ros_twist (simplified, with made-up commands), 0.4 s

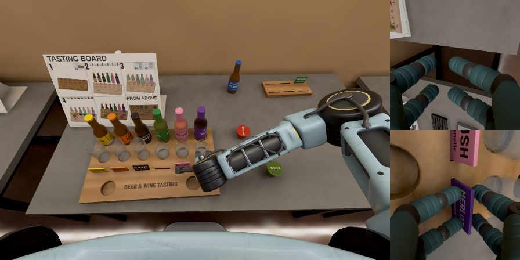R 346 -29 873, 42 2 -91, 91 6 42, 10, tips 19 -1 128, 19 25 134, -19 25 133, -19 1 126. L 274 542 1054, 39 0 -92, -92 0 -39, 12, tips 19 1 128, 19 -27 131, -19 -27 131, -19 0 125. Base. Head 0 57. Camera 121 2 1467, 54 0 -84, 0 -100 0

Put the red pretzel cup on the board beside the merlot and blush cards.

right_twist: {linear: {x: -0.005, y: -0.001, z: 0.068}, angular: {x: 0.00, y: 0.00, z: 0.00}}
right_gripper: {position: 0.011}
right_thumb: {thumb_x: 0.000, thumb_y: 0.000, thumb_z: 0.000}
right_index: {index_x: 0.000, index_y: 0.004, index_z: -0.004}
right_middle: {middle_x: 0.000, middle_y: 0.003, middle_z: -0.004}
right_ring: {ring_x: 0.000, ring_y: 0.000, ring_z: 0.000}
left_twist: {linear: {x: 0.000, y: 0.000, z: 0.000}, angular: {x: 0.00, y: 0.00, z: 0.00}}
left_gripper: {position: 0.013}
left_thumb: {thumb_x: 0.000, thumb_y: 0.000, thumb_z: 0.000}
left_index: {index_x: 0.000, index_y: 0.000, index_z: 0.000}
left_middle: {middle_x: 0.000, middle_y: 0.000, middle_z: 0.000}
left_ring: {ring_x: 0.000, ring_y: 0.000, ring_z: 0.000}
cmd_vel: {linear: {x: 0.000, y: 0.000}, angular: {z: 0.000}}
head: {pan: 0.00, tilt: 0.00}
